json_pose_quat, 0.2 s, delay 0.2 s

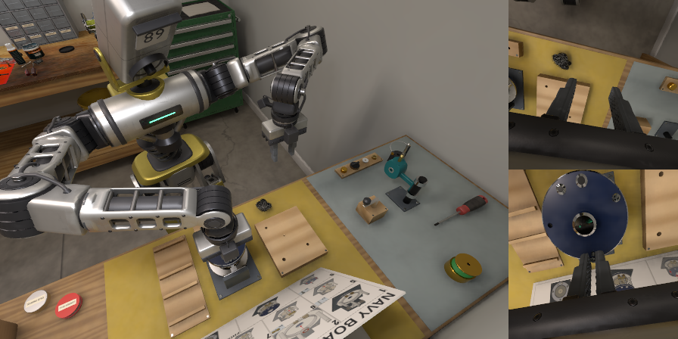R 481 -33 129, 0 0 -100, 17 99 0, 8. L 339 245 186, 0 1 -100, 16 99 1, 46. Base. Camera 719 -96 692, -56 35 -75, 57 82 -5
{"right": {"position": [0.481, -0.033, 0.129], "rotation": [0.002, 0.084, 0.996, 0.001], "gripper": 0.008}, "left": {"position": [0.339, 0.245, 0.186], "rotation": [0.001, -0.082, -0.997, -0.003], "gripper": 0.046}, "base": [0.000, 0.000, 0.000]}

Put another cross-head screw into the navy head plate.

{"right": {"position": [0.481, -0.032, 0.117], "gripper": 0.000}}
